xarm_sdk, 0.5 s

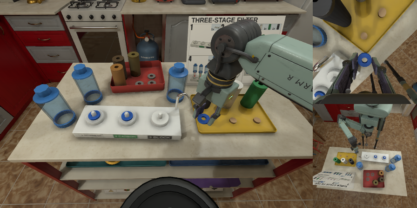R 546 -75 98, 1 -1 -100, -61 -79 0, 37. Base. Head 13 48. Camera 233 17 473, 65 15 -74, 22 -98 0
arm.set_servo_cartesian([545.8, -74.7, 97.7, 179.8, -0.6, -37.6])
arm.set_gripper_position(262)
base.move(0.0, 0.0, 0.0)
head.move(12.7, 48.0)

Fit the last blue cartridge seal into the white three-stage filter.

arm.set_servo_cartesian([533.4, 46.1, 113.1, 180.2, -0.2, -37.5])
arm.set_gripper_position(245)
head.move(12.5, 47.9)
